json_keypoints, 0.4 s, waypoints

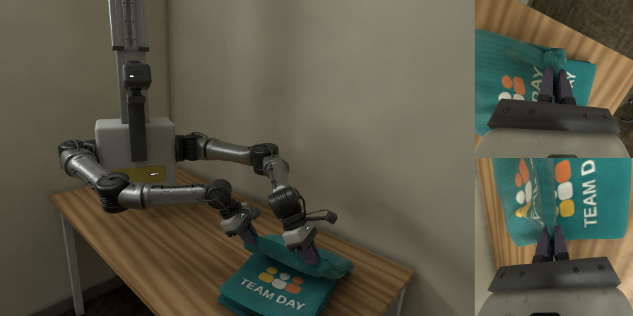R 591 280 170, 26 52 -82, 58 -76 -30, 7. L 740 396 171, 38 34 -86, 60 -80 -5, 8. Base. Camera 1375 -84 690, -89 35 -29, 36 93 3
{"right": {"points": [560.5, 217.8, 268.2, 583.4, 290.0, 174.2, 599.0, 269.4, 166.1]}, "left": {"points": [693.5, 354.7, 273.5, 748.0, 384.8, 170.0, 731.1, 407.1, 171.4]}, "base": [0.0, 0.0, 0.000]}

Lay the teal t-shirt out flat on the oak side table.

{"right": {"points": [589.2, 175.0, 223.9, 616.8, 245.0, 129.7, 631.0, 226.3, 123.1]}, "left": {"points": [719.9, 306.3, 224.0, 779.7, 342.6, 125.8, 765.1, 361.9, 127.1]}, "base": [-0.1, 0.1, 0.000]}
